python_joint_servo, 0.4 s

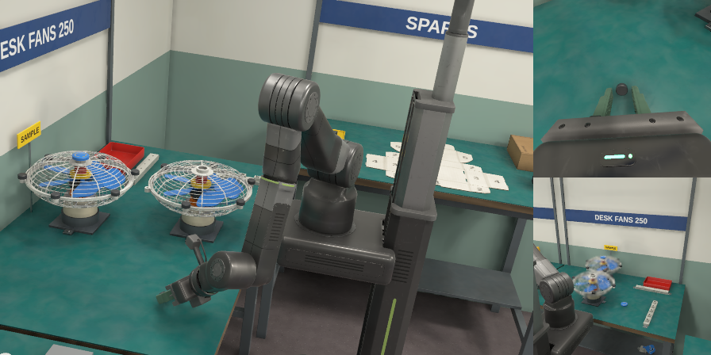R joints -73 63 98 -64 56 158, 379 372 24, 66 -38 -65, -50 -86 0, 34. Torso joints 491. Base. Camera 60 1593 865, 10 -92 -39, -98 -16 12
arm.servo_j([-1.268, 1.108, 1.707, -1.113, 0.975, 2.758])
arm.gripper.move(0.034)
torso.move(0.491)
base.move(0.000, 0.000, 0.000)

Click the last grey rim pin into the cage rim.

arm.servo_j([-1.249, 1.124, 1.708, -1.144, 0.968, 2.777])
